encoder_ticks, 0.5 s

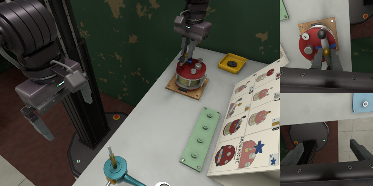R joints -49 -8 9 133 -14 -83 2, 209 -243 177, 0 0 -100, 0 -100 0, 110. L joints -15 -5 10 107 -64 -92 -53, 337 195 142, 0 0 -100, -96 27 0, 16. Torso joints 916. Base. Camera 485 -369 489, -39 60 -70, 86 51 -3
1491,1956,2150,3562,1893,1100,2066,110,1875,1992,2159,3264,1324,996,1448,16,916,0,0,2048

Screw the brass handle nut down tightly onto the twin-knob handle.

1491,1956,2150,3562,1893,1100,2066,110,1886,1987,2168,3254,1269,993,744,0,916,0,0,2048
